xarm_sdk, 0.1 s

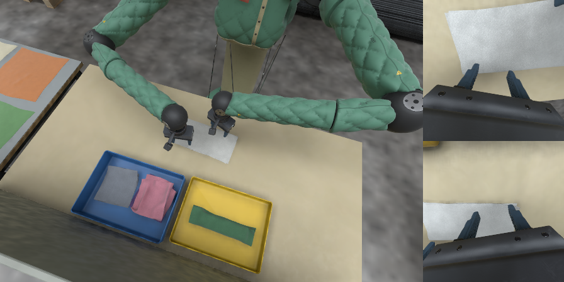R 703 -120 63, 0 0 -100, 19 -98 0, 63. L 594 22 64, 0 0 -100, -37 -93 0, 62. Base. Camera 988 84 847, -39 -9 -92, -31 95 4
right.set_servo_cartesian([703.1, -119.6, 62.6, -179.9, 0.0, 10.8])
right.set_gripper_position(485)
left.set_servo_cartesian([594.3, 22.0, 64.0, -179.8, 0.0, -21.8])
left.set_gripper_position(479)
base.move(0.0, 0.0, 0.0)

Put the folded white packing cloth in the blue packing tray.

right.set_servo_cartesian([697.6, -85.9, 56.5, -179.9, 0.0, 4.5])
left.set_servo_cartesian([586.9, -2.0, 57.2, -180.0, -0.1, -13.2])
